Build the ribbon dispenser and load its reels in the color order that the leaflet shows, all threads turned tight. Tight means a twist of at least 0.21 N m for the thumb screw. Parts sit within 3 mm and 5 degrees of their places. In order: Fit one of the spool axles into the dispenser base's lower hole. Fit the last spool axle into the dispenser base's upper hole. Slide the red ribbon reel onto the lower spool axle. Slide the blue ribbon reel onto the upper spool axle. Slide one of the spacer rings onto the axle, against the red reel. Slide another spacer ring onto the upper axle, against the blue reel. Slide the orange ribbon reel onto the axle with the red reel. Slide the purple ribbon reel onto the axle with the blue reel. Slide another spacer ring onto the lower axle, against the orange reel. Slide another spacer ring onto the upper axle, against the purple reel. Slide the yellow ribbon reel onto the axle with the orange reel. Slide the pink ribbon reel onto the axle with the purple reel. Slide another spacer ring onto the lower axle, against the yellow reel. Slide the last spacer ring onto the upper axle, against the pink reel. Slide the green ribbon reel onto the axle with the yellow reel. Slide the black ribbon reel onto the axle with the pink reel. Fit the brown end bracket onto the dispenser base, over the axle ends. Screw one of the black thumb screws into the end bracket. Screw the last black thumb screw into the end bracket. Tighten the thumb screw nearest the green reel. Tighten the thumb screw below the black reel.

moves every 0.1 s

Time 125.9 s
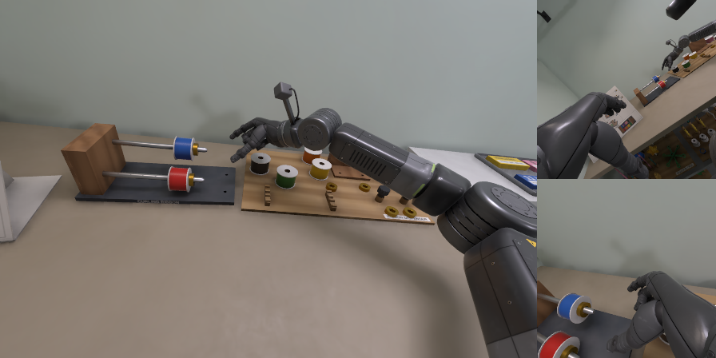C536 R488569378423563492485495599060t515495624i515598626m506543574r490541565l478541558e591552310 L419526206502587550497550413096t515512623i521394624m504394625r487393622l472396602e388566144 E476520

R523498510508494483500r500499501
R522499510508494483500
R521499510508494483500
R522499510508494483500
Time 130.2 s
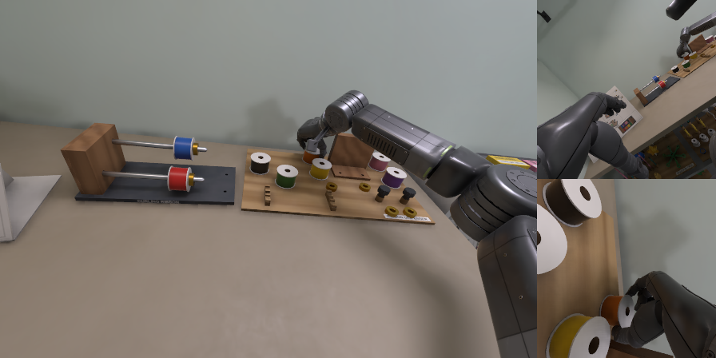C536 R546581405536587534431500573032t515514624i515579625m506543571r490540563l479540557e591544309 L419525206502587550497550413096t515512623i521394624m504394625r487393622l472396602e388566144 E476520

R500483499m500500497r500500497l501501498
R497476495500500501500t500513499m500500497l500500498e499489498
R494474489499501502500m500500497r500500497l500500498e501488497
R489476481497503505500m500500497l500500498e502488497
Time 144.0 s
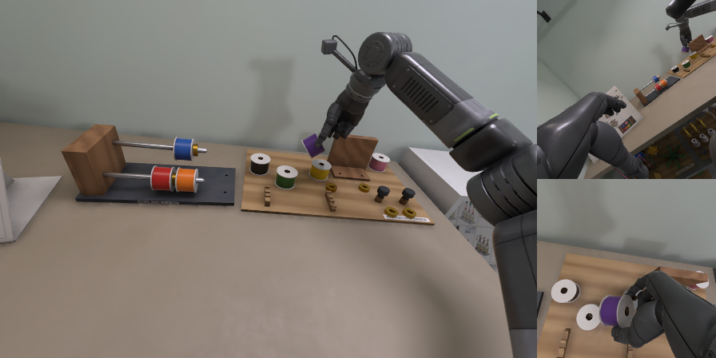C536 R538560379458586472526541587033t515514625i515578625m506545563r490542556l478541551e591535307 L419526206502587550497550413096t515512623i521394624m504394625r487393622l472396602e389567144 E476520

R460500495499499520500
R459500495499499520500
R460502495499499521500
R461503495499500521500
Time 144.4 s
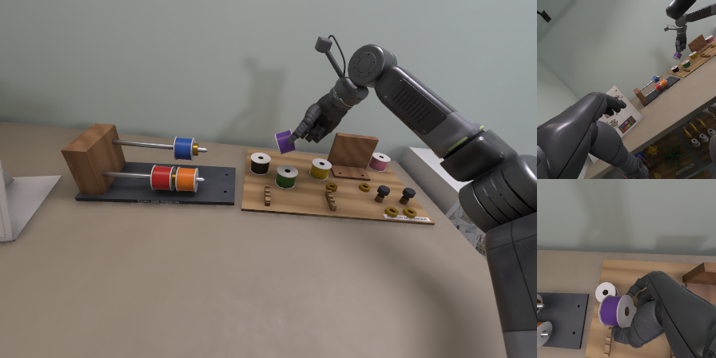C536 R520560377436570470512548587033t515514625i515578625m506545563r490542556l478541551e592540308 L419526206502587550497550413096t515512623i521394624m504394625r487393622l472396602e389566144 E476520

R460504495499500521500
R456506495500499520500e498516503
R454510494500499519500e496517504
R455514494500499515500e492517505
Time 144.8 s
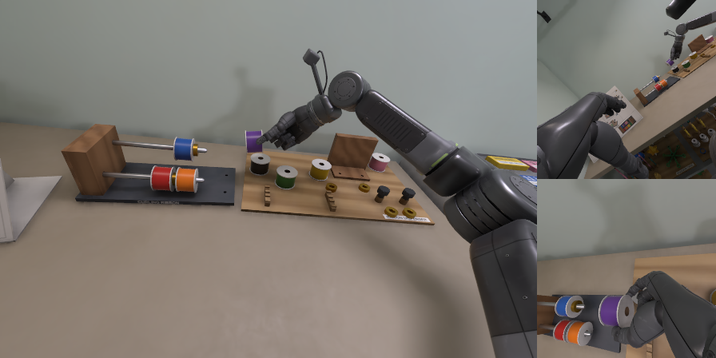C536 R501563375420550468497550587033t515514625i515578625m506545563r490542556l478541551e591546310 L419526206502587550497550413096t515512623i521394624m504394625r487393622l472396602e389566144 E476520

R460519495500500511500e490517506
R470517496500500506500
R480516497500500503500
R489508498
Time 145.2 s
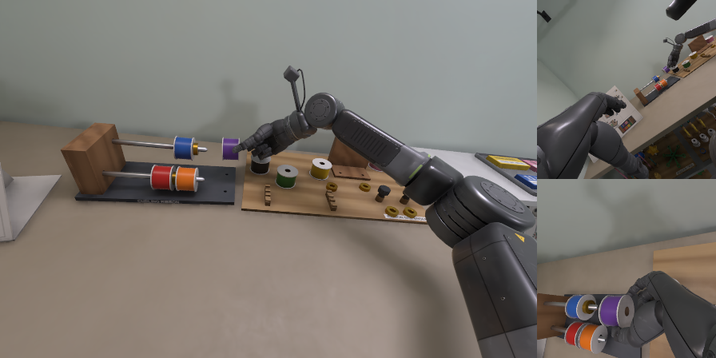C536 R489569374416544468493550586033t515514625i515578625m506545563r490542556l478541551e587552312 L419525205502587550497550413096t515512623i521394624m504394625r487393622l472396602e389566144 E476520

hold
hold
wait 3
R502499500
hold
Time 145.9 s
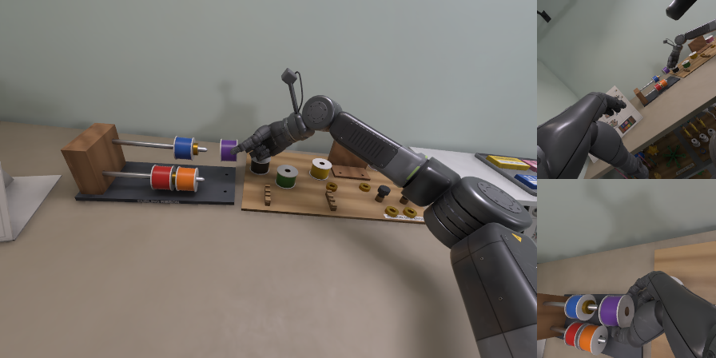C536 R489570374416544468493550586033t515514625i515578625m506545563r490542556l478541551e586552312 L419526206502587550497550413096t515512623i521394624m504394625r487393622l472396602e389566144 E476520

hold
hold
R493500499
R485502499
R481502499
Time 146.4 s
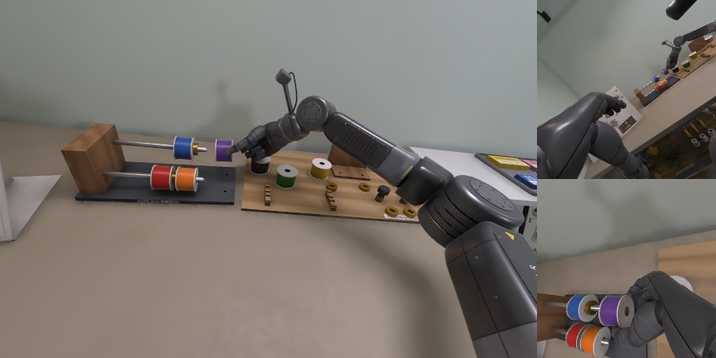C536 R485571374416544468493550586033t515514625i515578625m506545563r490542556l478541551e584552313 L419526206502587550497550413096t515512623i521394624m504394625r487393622l472396602e388566144 E476520

R484501499
R487499498
R488499498
R486498498
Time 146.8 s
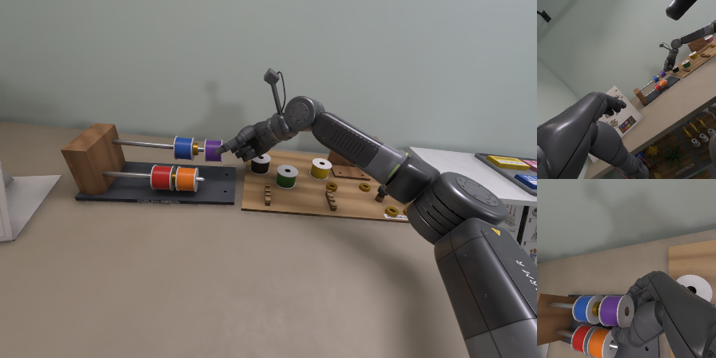C536 R480571374416544468493550586033t515514625i515578625m506545563r490542556l478541551e580552314 L419526205502587550497550413096t515512623i521394624m504394625r487393622l472396602e389566144 E476520

R483498498
R479498498
R476498497e481495504
R478498497e483494503
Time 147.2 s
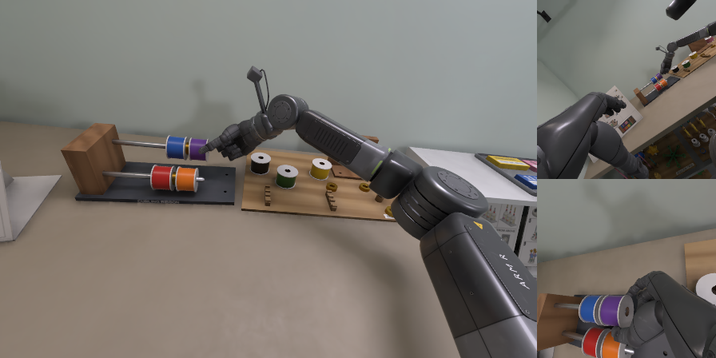C536 R470571373416544468493550586033t515514625i515578625m506545563r490542556l478541551e573552316 L419526206502587550497550413096t515512623i521394624m504394625r487393622l472396602e389566144 E476520

R484498498
R492499499
hold
R501499499
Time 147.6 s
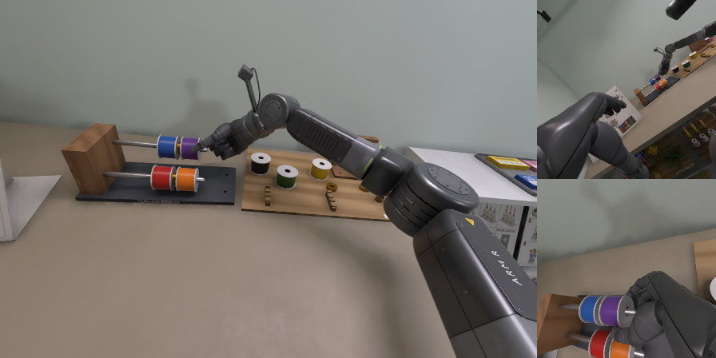C536 R467571373416544468493550586033t515514625i515578625m506545563r490542556l478541551e570551317 L419526206502587550497550413096t515512623i521394624m504394625r487393622l472396602e389566144 E476520

R501499499
hold
Rt501510499i501491499
Rt500503500i500497500
R501499499499499501500t500499500i500501500
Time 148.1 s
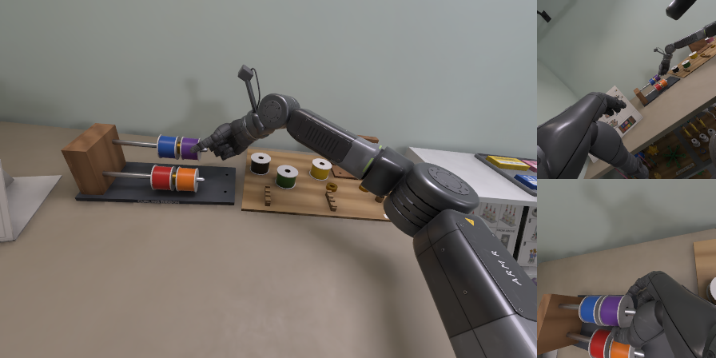C536 R467571373416544468493550586034t515513625i515579625m506545563r490542556l478541551e570551317 L419526206502587550497550413096t515512623i521394624m504394625r487393622l472396602e389566144 E476520

Rt500499500i500501500
R501499500500500500500t500498500i500502500
Rt500498500i500502500
R502498499t500495500i500505500m500500502r500499501l500499501
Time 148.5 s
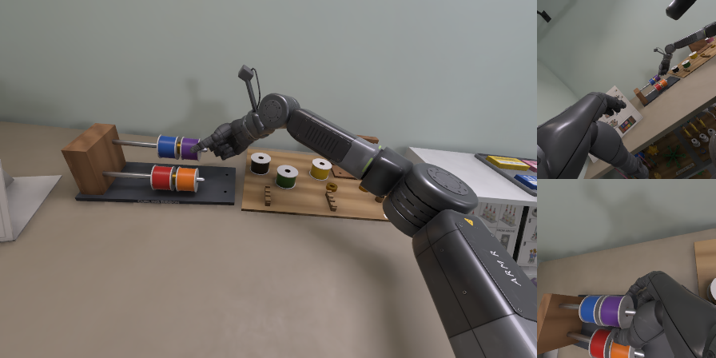C536 R467571373416543467492550586037t515511625i515581625m506545563r490542556l478541551e570551317 L419526206502587550497550413096t515512623i521394624m504394625r487393622l472396602e389566144 E476520

R508497500t500490500i500510500m500499506r500497503l500499504
R517496501i500510500m500498507r500499506l500499503
R527495501501500499500i500506500m500499507r500499505l501499506
R535496501502499498500m500500505
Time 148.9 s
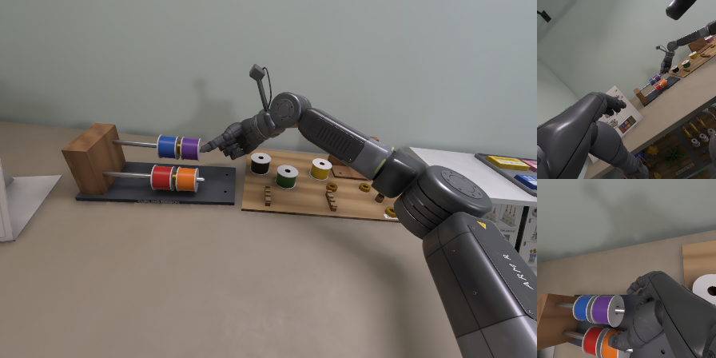C536 R474570373416545468493549587051t515501625i515592625m506543571r490540562l479540557e574551316 L419526206502587550497550413096t515512623i521394624m504394625r487393622l472396602e389566144 E476520

R538496501506495495500r500500502l501499504
R539497501509491492500m500500502r500500502l500500502
R533497500512489489500r500500502l500500501
R527498500512489489500m500500501r500500502e509491497
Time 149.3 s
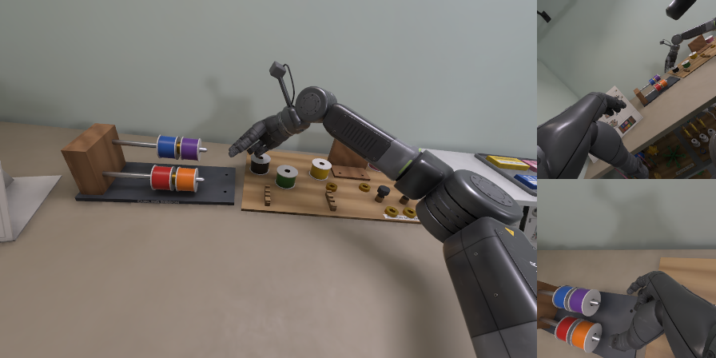C536 R489569373427559465488538591052t515501625i515592625m506543574r490540565l479539559e583550313 L419526206502587550497550413096t515512623i521394624m504394625r487393622l472396602e389566144 E476520

R523499499512488488500
R522499499512488489500
R521499499512489489500
R521499499512489489500
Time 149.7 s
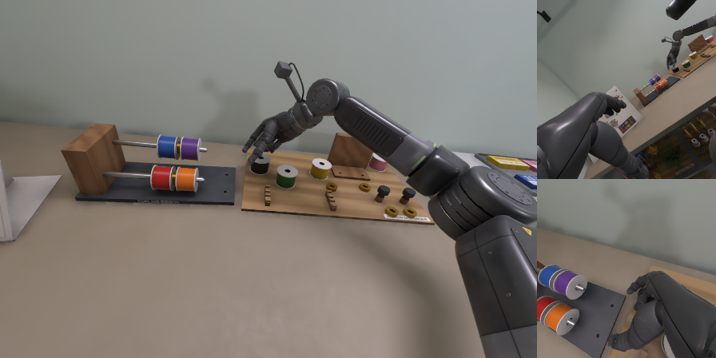C536 R498570373443575466478525594052t515501625i515592625m506543574r490540566l479539559e586547312 L419526206502587550497550413096t515512623i521394624m504394625r487393622l472396602e389566144 E476520

R521499498512489488500
R521499498512489488500
R521499498512489489500
R521500498512488489500
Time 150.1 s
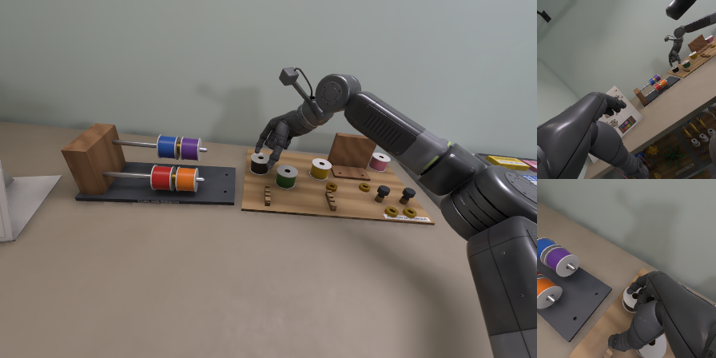C536 R508571373462588473466514593052t515501625i515592625m506543574r490540566l479539559e589546310 L419526206502587550497550413096t515512623i521394624m504394625r487393622l472396602e389566144 E476520

R521500498512489489500
R521500498512489488500
R521500497513489488500e513496493
R521500497512488489500e512494493
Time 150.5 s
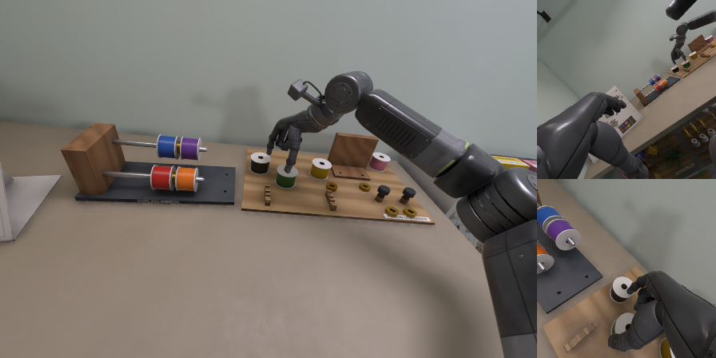C536 R517572373481597485452504588052t515501625i515592625m506543574r490540566l479539559e594544308 L419525206502587550497550413096t515512623i521394624m504394625r487393622l472396602e388566144 E476520

R521501497512489489500e514498492
R521500497512489489500e514501492
R521503497512489489500e514502492
R521500497512489489500
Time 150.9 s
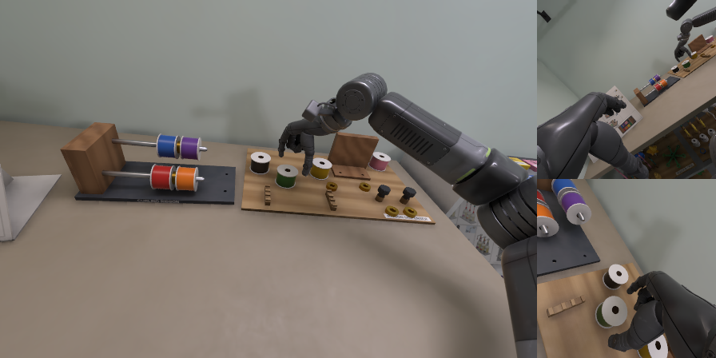C536 R526573372498600501439498579052t515501625i515592625m506543574r490540566l479539559e600544305 L419525206502587550497550413096t515512623i521394624m504394625r487393622l472396602e388566144 E476520

R521501496512489489500
R522501496512489489500
R521502497512489488500
R521502497512489488500
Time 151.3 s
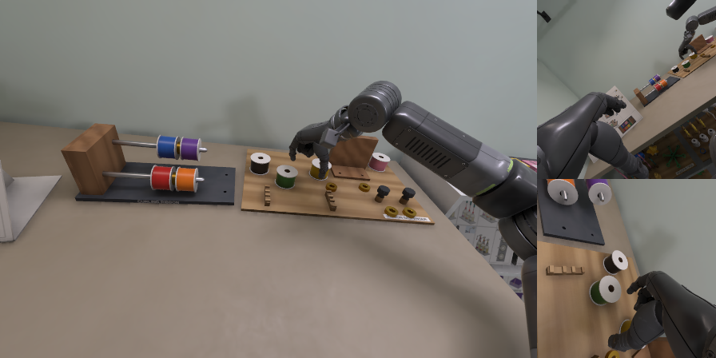C536 R535574372514597519427497568052t515501625i515592625m506543574r490540566l479539559e606545300 L419526206502587550497550413096t515512623i521394624m504394625r487393622l472396602e388566144 E476520

R522502497512489489500
R525502496512489489500
R528503496511490490500
R530503497509491491500
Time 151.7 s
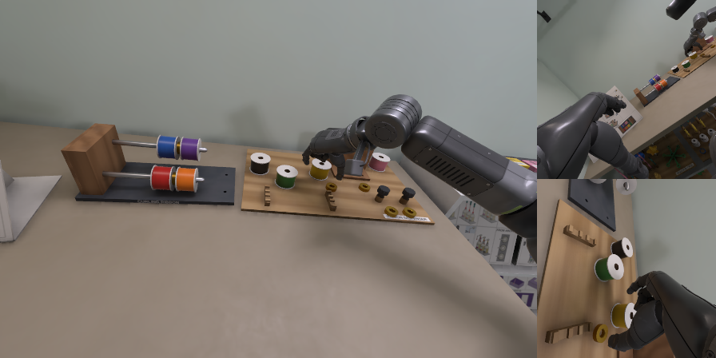C536 R545575372523591536418498557052t515501625i515592625m506543574r490540566l479539559e613548294 L419526206502587550497550413096t515512623i521394624m504394625r487393622l472396602e388566144 E476520

R530503497506494494500
R526502498503496497500
R516501499501498499500
hold
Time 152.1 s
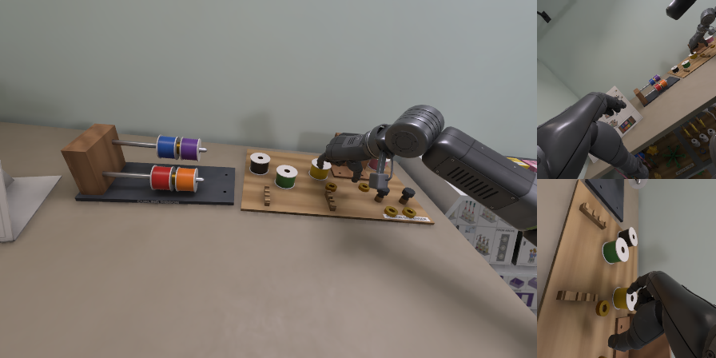C536 R555576371525587543414500551052t515501625i515592625m506543574r490540566l479539559e619550288 L419526206502587550497550413096t515512623i521394624m504394625r487393622l472396602e388566144 E476520

hold
hold
hold
R500507499t500502500i500497500
R499515499t500507500i500492500
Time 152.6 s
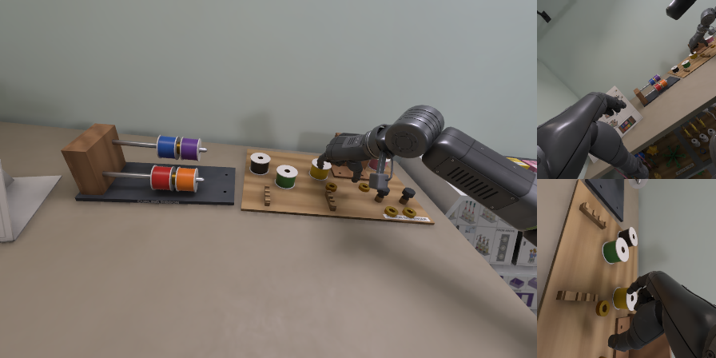C536 R555577371525587543414500551051t515501625i515592625m506543574r490540566l479539559e619550288 L419526206502587550497550413096t515512623i521394624m504394625r487393622l472396602e388566144 E476520

R499520499500501499500t500511500i500488500
R499520499t500511500i500488500
R500516499t500510500i500488500
R500511499t500510500i500488500
